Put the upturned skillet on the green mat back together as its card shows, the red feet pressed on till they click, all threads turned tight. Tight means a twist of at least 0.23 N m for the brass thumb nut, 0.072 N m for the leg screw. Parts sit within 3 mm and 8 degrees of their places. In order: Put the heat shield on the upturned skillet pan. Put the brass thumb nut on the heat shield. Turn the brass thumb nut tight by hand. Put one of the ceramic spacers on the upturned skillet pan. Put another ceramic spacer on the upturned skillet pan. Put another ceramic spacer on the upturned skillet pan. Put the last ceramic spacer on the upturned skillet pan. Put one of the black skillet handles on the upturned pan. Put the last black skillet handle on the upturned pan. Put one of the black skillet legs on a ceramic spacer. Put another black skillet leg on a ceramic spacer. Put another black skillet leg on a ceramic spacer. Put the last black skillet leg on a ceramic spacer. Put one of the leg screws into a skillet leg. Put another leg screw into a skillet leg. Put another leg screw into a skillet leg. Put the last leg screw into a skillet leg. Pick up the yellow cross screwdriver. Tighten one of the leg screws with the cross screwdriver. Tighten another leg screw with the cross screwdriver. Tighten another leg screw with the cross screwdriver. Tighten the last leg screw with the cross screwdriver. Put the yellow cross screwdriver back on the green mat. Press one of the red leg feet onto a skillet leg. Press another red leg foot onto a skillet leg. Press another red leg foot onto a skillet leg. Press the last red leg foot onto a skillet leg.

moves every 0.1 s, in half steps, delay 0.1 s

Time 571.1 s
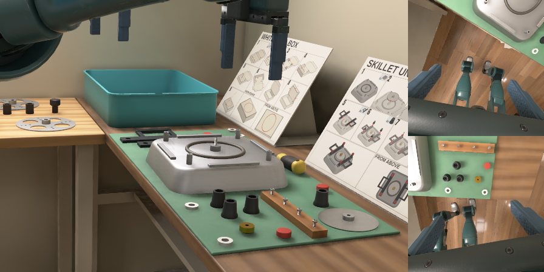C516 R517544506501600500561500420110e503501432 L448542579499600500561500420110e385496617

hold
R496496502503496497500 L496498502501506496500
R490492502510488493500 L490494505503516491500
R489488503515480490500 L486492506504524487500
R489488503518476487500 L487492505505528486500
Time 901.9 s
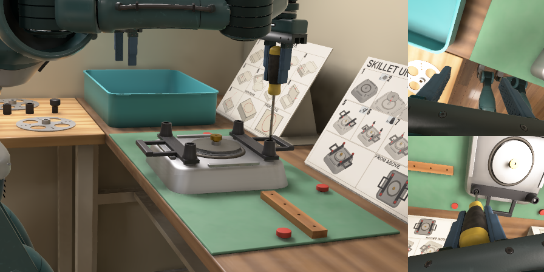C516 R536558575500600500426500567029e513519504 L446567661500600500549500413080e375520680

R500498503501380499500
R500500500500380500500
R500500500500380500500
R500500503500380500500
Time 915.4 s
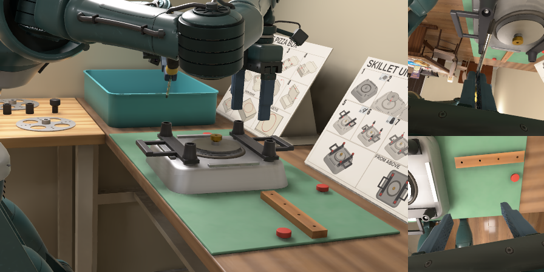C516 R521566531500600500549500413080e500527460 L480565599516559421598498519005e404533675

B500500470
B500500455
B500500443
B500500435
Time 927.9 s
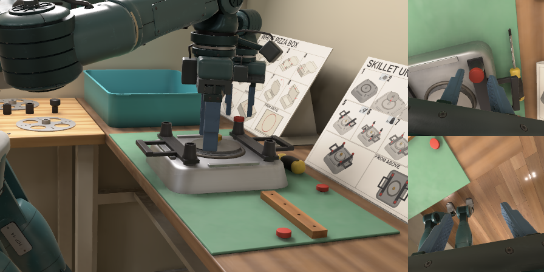C516 R502566479500600500507500400080e452528424 L520587619499600500599501488042e459519660

L460480602501478501500
L458492606500474500500
L457504605500474500500e431502542
L460514605500474500500e435504535
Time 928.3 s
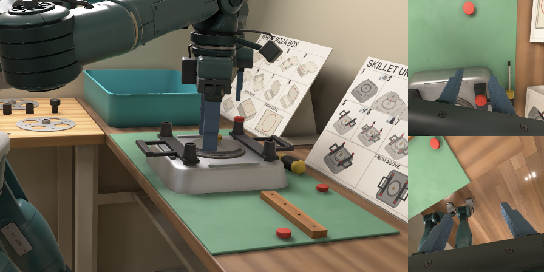C516 R502566479500600500507500400080e452528424 L513582639499600501600501503042e446518670

L462534596500474500500e446510526
L466556583500476500500
L478572556501482501500
L490578529501490501500
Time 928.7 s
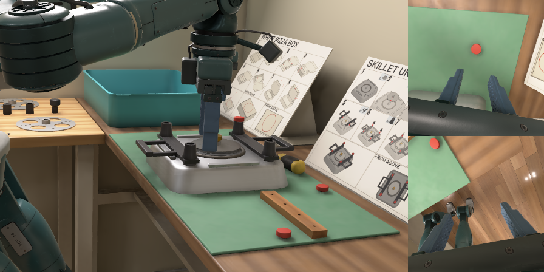C516 R502566479500600500507500400080e452528424 L504589660499600500598501522042e433520677

L497562509
L499540501500500500500
L500518500
L500506500
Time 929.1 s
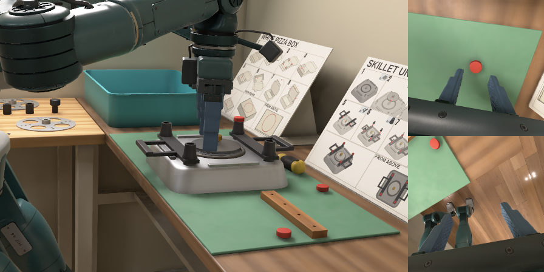C516 R502566479500600500507500400080e452528424 L503602663498600501597501526042e434523677

hold
hold
L500516500
L501532499
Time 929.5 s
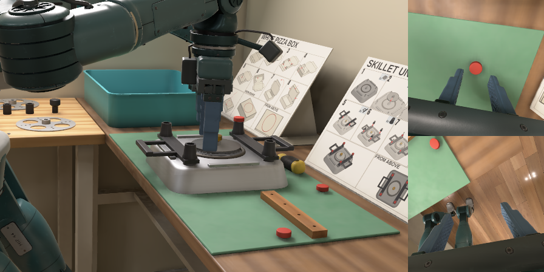C516 R502566479500600500507500400080e452528424 L503603663499600501597501526042e434524677

L500542497
L500540500
L500530500
L500518500
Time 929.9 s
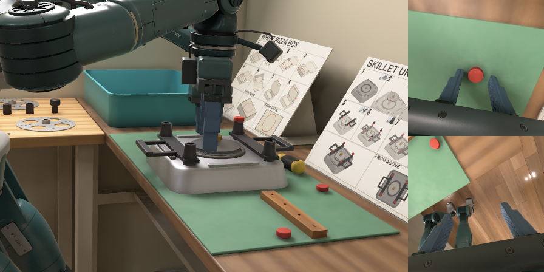C516 R502566479500600500507500400080e452528424 L503612663498600501597501526042e436526676

L500508500
hold
L500500500
L500500500500500500460
L500500500500500500460
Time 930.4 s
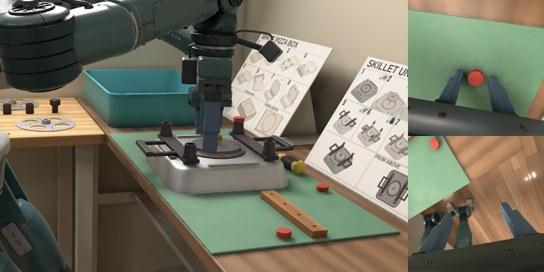C516 R502566479500600500507500400080e452528424 L503613663499600501597501526042e437527675

L500500500500500500460
hold
hold
hold
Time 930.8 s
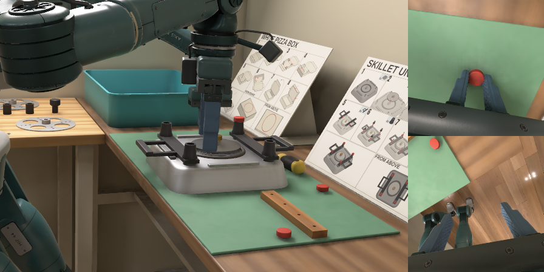C516 R502566479500600500507500400080e452528424 L503614663499600501597501526024e437527675

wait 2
L495478490
L489454476500504500500
L478438447500520500500
L466434416500536500500e481476509
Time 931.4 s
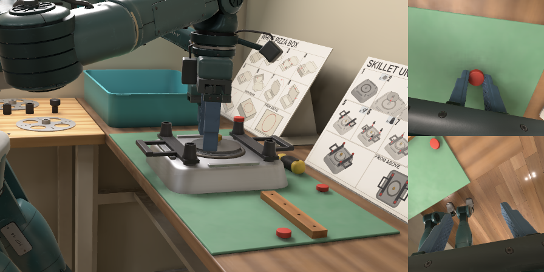C516 R502566479500600500507500400080e452528424 L502609661499600501597501525024e435526676

L460436400500548500500e488476508
L457440394499554501500e499480499
L454444391499554501500
L455448393499554501500
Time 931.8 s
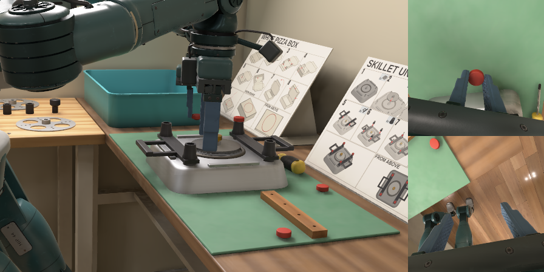C516 R502566479500600500507500400080e452527424 L494595641500600501600500492024e432521677

L455448390499556501500
L455450390500554503500
L458456395501546501500
L463468408499536501500e554474468
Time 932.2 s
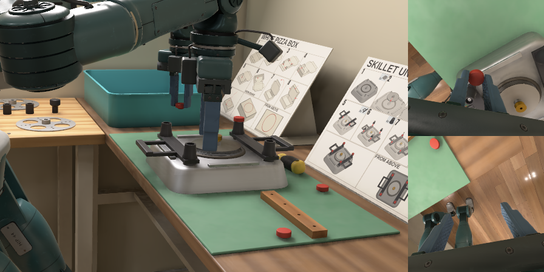C516 R502566479500600500507500400080e452527424 L485583618500600501589501454024e438518675

L474488437499520501500e540482475
L486506465e525496485
L494510486e511506494
L498504496
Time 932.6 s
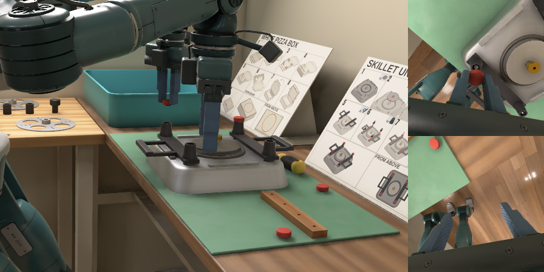C516 R502566479500600500507500400080e452528424 L479580603499600501580501440024e447515670

hold
hold
L501516501
L500532503
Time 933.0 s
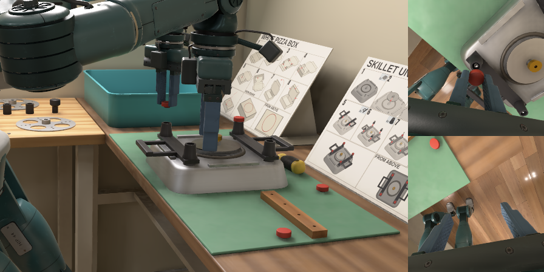C516 R502566479500600500507500400080e452527424 L479581603499600501580501440024e447515669

L500540503
L500540500
L500534500
L501526499
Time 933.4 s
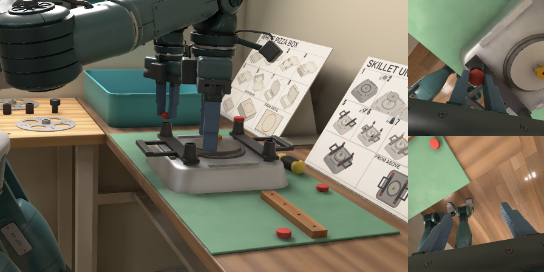C516 R502566479500600500507500400080e452527424 L478588603499600501580501440024e448519669

L500518500
L500518500
L500520500
L500518500
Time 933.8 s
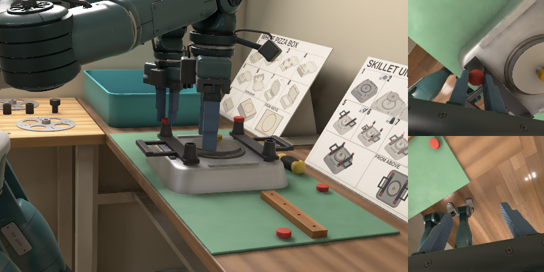C516 R501566479500600500507500400080e452527424 L479591603500600501580501440024e448520669

L500510500
L500502500
L500498500
L500494500
hold
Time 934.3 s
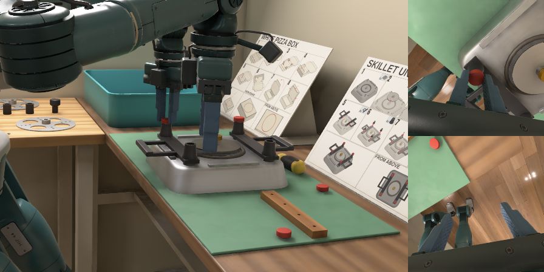C516 R502566479500600500507500400080e452528424 L479591603499600501580501440024e448520669

hold
L500496500
L500498500500502500511
hold
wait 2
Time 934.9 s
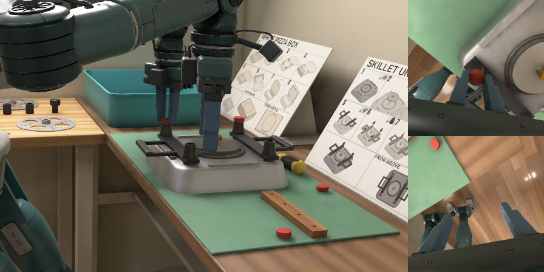C516 R502566479500600500507500400080e452527424 L479591603499600501579501439024e448520669

hold
hold
hold
hold
R501502501500500500462 L500498500
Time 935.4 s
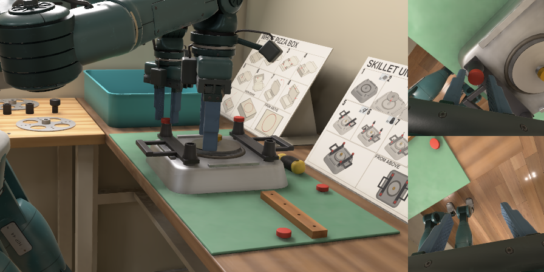C516 R502566479500600500507500400080e452527424 L479590603499600501579501439035e448520669

R513512509500502500500 L500482503
R530526520500504500500 L505460510500508500540
R552544535500510500500 L515446531500532500540
R568560547500518500500 L526440551500558500540e461474521
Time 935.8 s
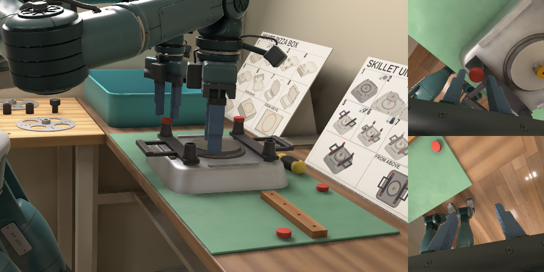C516 R505569481500600500505500400058e455529426 L479586604499600501578501437038e447518670

R577568552499522499500 L533442564499570499533
R581568554500524497500 L536448569500574500500
R580570552500524497500 L534454570500574500500
R575570551500524497500 L531458564501566499500
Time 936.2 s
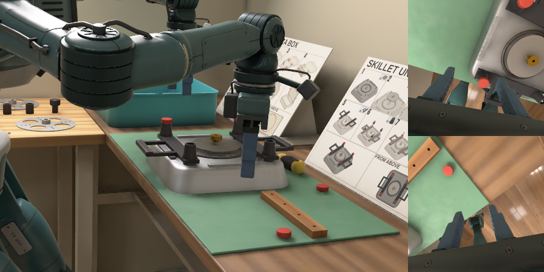C516 R521583492500600500490500400042e468535437 L486574617500600500541500409074e438514674

R567566546501520499500 L523468549501544499500
R557560539501514499500 L517480532500522500500
R536548523500508497500 L509490514
R517534511
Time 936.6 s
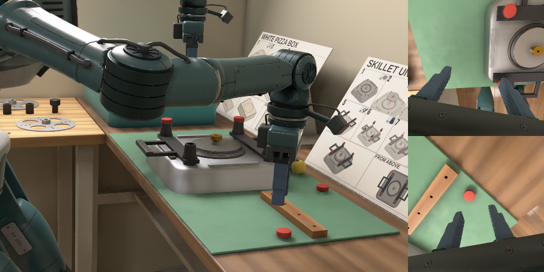C516 R535597501499600500476500403042e477541452 L491567627500600499507499400080e434514676

R506518503 L500500500
hold
hold
hold
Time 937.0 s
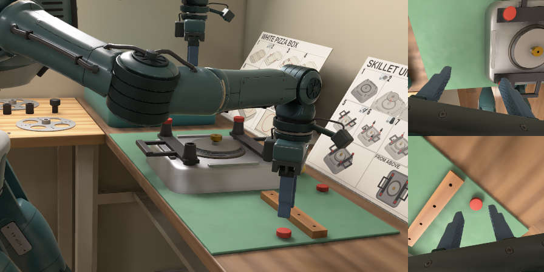C516 R537601503501600500475500403042e478543455 L491566628500600499507499400080e434514676

R501516499
R501534499
R499542499
R500540500
